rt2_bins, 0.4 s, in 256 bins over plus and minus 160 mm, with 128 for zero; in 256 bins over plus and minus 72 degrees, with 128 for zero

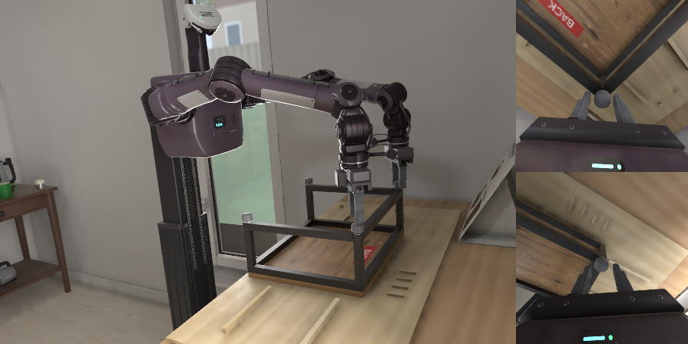R 651 -208 223, 0 0 -100, 55 -83 0, 40. L 647 212 195, 0 0 -100, -62 79 -1, 42. Base. Camera 996 -1176 564, -53 83 -21, 85 52 -9

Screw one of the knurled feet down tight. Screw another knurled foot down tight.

0 128 129 121 128 128 112 163 128 128 128 128 128 128 158 128 128 128
